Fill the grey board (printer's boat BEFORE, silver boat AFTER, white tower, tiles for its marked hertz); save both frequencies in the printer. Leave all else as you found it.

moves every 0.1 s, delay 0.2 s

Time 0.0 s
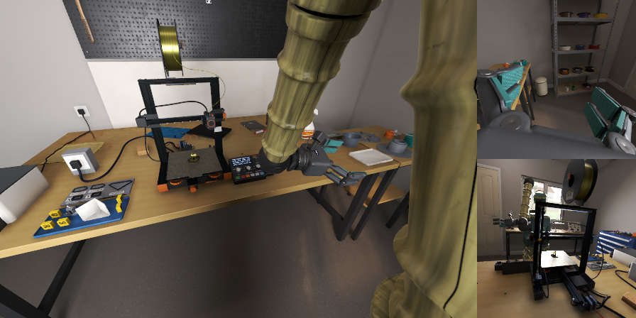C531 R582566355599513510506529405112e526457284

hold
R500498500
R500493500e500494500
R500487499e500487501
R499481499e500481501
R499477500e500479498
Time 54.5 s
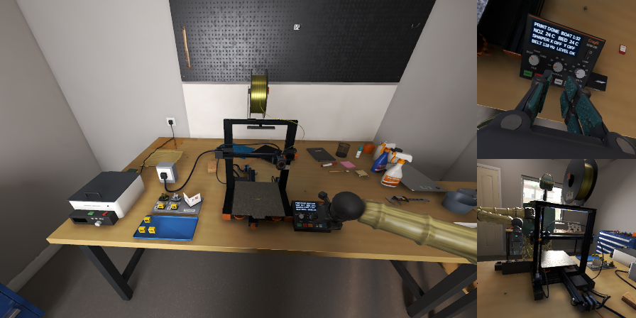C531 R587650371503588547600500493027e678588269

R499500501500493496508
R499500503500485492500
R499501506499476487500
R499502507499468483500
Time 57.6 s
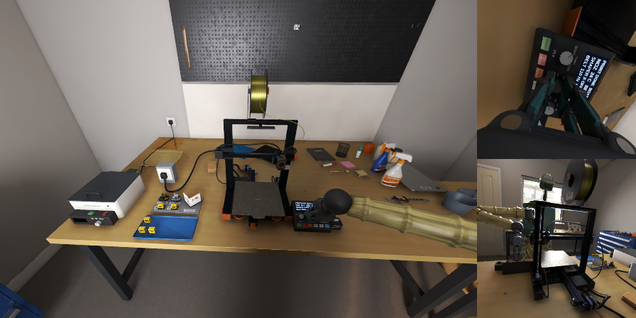C531 R587656382503588547505453588017e677584280

R499499500501528515500e500498501
R499499500501533518500
R499499500501536519500
R499499500501535519500
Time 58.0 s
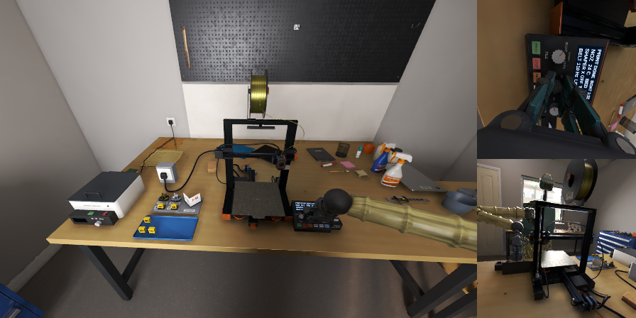C531 R587657382503588547541456580017e676584280

R499499500501532517500
R499499500501528515500
R499499500501523513500
R499499500501523512500
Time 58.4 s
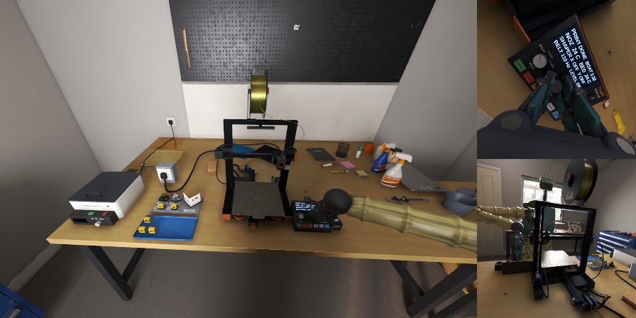C531 R587657382503588547583472548017e676585280

R499499500501526514500
R499499500501531517500
R499499500502535519500
R499499500502535519500
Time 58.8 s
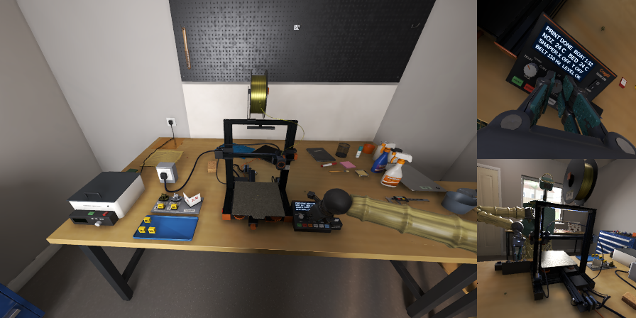C531 R587657382503588547599490513017e676586280

R499499500501534518500
R499499500501529516500
R499499500501522512500e500499500
R499499500501513507500
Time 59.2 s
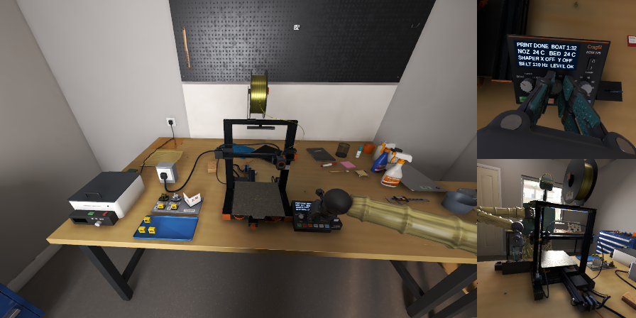C531 R587657382503588547591517463017e676587279

hold
hold
hold
R499499500500500500518
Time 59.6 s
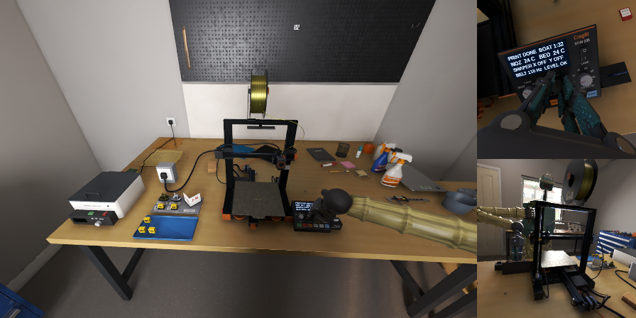C531 R587656382503588547582524449017e676587280

hold
hold
hold
R500496498
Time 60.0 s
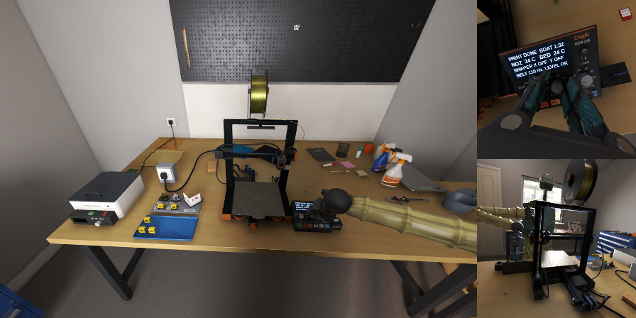C531 R587656382503588547582525449035e677586280

R500490494500498499500
R502488493500492496500
R505492495500483491500
R509497498500474486500
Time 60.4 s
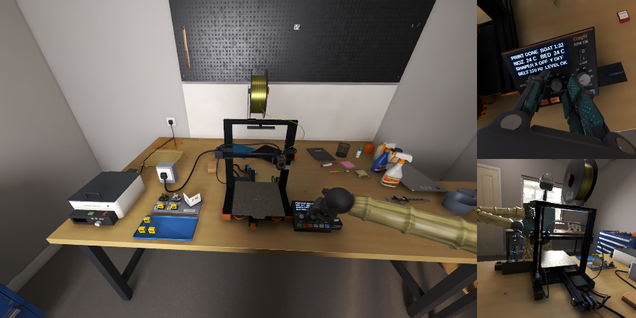C531 R587653380503588547585522453035e677587277

R512500500499466481500
R514500500499461479500
R514500499499459478500e503496486
R513500498499459478500e502494488
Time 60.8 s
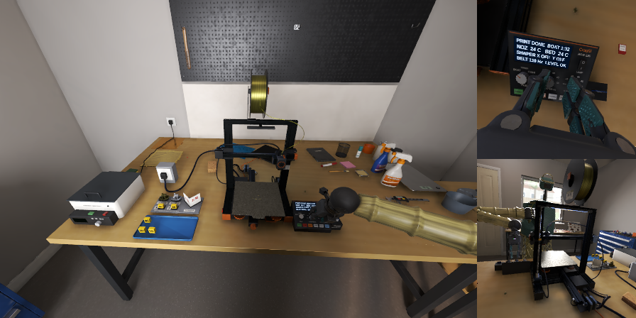C531 R592653380503588547600498498035e678587272

R513500499499460478500
R512501500499464481500
R510502501499471484500
R507505503499481489500
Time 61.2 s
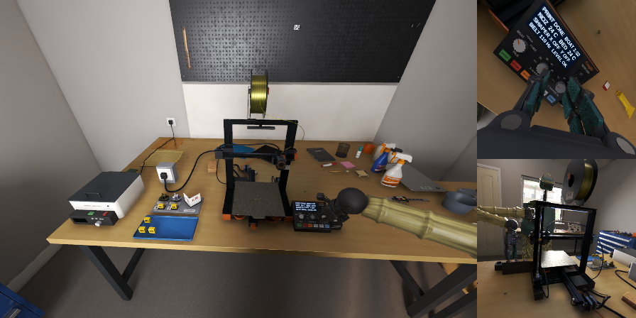C531 R598653380502588547580470552035e679585267

R503509505500491495500
R500509504
hold
R499500500500500500500
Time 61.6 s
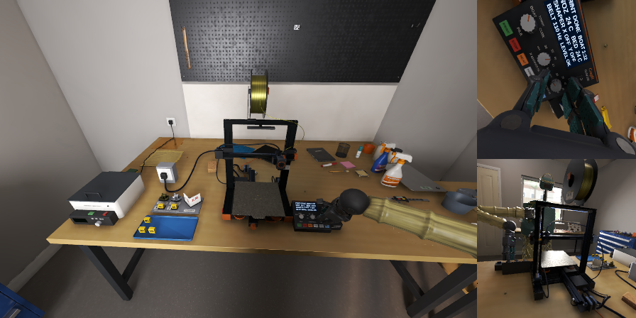C531 R600656381503588547566463565035e679585267

hold
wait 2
R500500500500500500477
hold
hold
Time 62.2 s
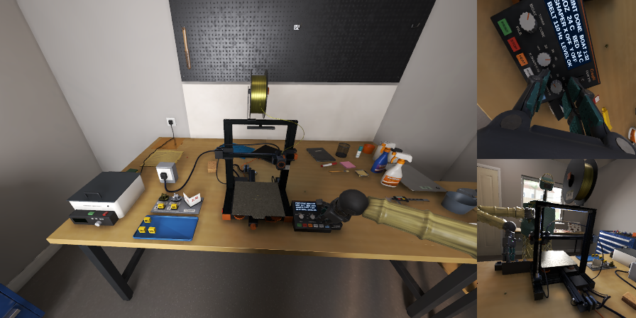C531 R599657381503588547566463565035e679585267

hold
R499499500500501500500
R499499500500507503493
R499499500500514507504
